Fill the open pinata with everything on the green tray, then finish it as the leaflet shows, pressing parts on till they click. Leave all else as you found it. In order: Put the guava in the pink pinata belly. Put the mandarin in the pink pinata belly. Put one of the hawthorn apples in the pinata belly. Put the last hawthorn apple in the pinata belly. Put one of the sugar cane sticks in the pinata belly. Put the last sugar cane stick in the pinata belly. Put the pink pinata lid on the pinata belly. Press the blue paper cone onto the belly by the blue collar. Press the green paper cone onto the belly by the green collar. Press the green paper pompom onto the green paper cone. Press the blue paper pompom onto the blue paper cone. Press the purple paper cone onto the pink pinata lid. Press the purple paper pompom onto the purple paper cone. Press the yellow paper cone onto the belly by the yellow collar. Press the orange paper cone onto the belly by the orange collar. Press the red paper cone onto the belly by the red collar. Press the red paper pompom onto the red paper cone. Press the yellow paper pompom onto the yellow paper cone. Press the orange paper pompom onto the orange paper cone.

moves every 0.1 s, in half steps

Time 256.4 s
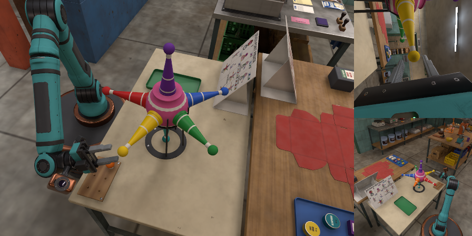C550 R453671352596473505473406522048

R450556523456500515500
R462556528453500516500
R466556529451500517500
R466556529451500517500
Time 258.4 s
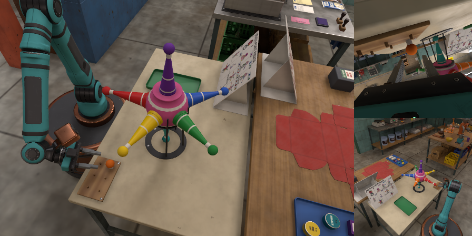C550 R430715369595531501501492600048

R497518505
R497508503491500504500
hold
hold
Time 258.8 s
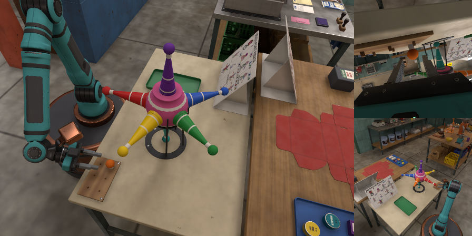C550 R429718369594534499501500600048

hold
R517504502
R535510501
R556518500
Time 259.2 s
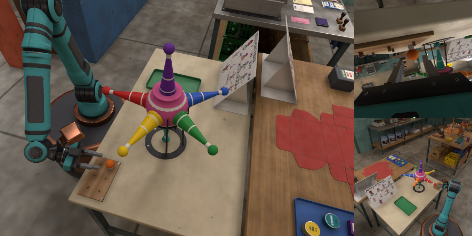C550 R431718369594534499501500600048

R564522500
R558520500
R546516501
hold
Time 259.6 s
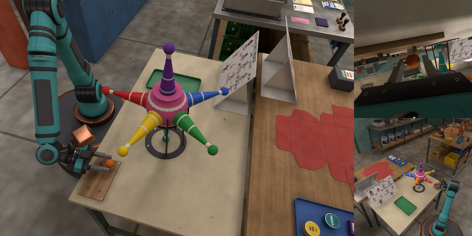C550 R440722369594534499501500600048

R513502503
hold
R501498502500500500460
R498498501500500500460
